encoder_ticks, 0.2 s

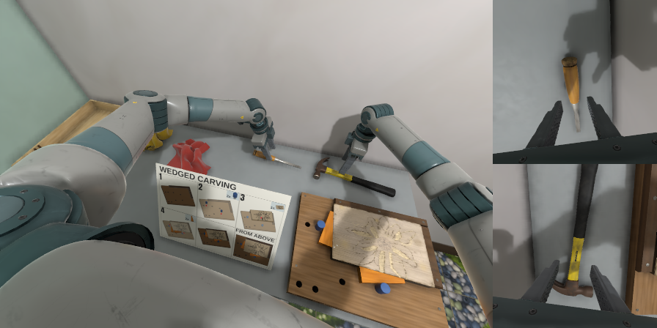R joints 62 15 -66 56 -121 87 127, 741 -142 85, 0 0 -100, -100 2 0, 63. L joints 65 34 -89 80 -105 55 141, 700 166 60, 18 -27 -95, 98 9 16, 50. Torso joints 810. Base. Camera 125 31 765, 54 24 -81, 41 -91 0
2757,2215,1292,2686,674,3038,3498,63,2793,2436,1036,2955,851,2674,3649,50,810,0,0,2048

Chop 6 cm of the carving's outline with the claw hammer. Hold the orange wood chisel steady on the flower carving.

2757,2215,1291,2685,673,3038,3498,63,2753,2455,1123,2847,1086,2683,3399,53,810,0,0,2048
